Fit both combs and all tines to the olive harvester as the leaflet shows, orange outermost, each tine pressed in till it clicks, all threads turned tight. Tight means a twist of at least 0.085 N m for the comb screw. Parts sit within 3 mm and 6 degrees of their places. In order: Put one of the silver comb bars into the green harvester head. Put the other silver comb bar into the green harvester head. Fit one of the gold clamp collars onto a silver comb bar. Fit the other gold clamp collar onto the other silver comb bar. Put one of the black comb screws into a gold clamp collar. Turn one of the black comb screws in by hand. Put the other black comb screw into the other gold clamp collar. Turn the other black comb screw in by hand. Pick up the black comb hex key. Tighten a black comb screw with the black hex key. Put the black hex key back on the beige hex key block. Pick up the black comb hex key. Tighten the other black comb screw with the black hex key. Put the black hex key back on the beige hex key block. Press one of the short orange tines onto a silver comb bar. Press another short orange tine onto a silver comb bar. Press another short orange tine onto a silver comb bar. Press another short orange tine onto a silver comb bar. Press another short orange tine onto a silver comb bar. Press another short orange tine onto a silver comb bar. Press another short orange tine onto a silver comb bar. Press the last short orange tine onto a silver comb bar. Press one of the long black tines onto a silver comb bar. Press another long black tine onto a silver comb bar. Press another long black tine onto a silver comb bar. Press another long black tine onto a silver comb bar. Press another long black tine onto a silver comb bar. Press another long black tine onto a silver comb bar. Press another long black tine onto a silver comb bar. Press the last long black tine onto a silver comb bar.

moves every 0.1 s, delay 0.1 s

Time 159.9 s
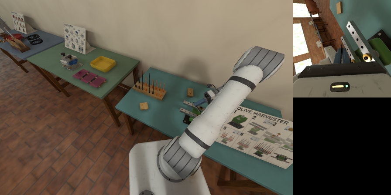C552 R581652354418550473547587517004e587552327

R483493484503462502500
R484495482503458503500
R487496480503457504500
R491496478502457504500
R495496478502457504500
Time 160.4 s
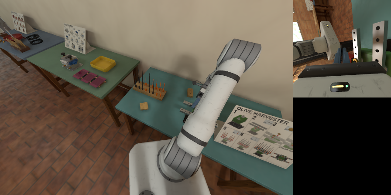C552 R574650345449549429521587545004e571549336

R498496478501457505500
R500497478501457505500
R503497479500457505500
R506497480499457505500
R509498482498457505500
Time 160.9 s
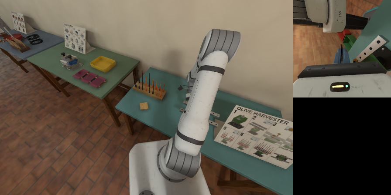C552 R574648334506549413477586546004e553541336

R510499484498459504500
R507499487499467504500
R505499491499477503500
R503499495500486502500
R502500498500493500500
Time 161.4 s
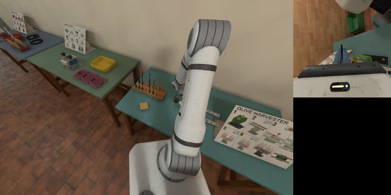C552 R578648327550548428451584523004e542535331

R500500499500497500500
hold
hold
R500499500
hold
